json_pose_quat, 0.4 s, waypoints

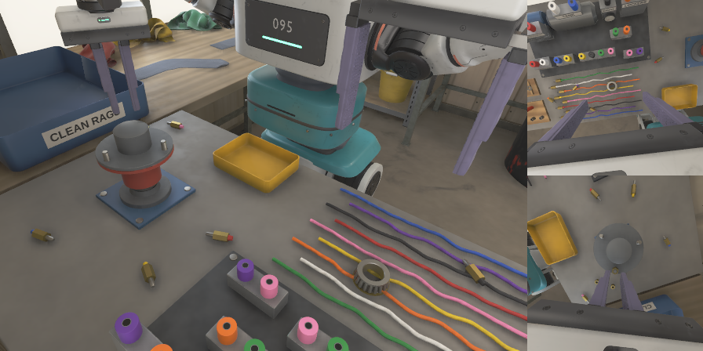R 443 -133 1025, 0 0 -100, 88 -47 0, 24. L 380 340 1119, 0 0 -100, 0 -100 0, 128. Base. Camera 740 432 1326, -62 -49 -62, -63 77 2
{"right": {"position": [0.443, -0.133, 1.025], "rotation": [0.002, -0.857, -0.515, 0.000], "gripper": 0.024}, "left": {"position": [0.380, 0.340, 1.119], "rotation": [0.000, -1.000, -0.001, 0.000], "gripper": 0.128}, "base": [0.000, 0.000, 0.000]}

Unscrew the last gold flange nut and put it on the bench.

{"right": {"position": [0.444, -0.133, 0.987], "rotation": [0.002, -0.863, -0.506, -0.001]}}
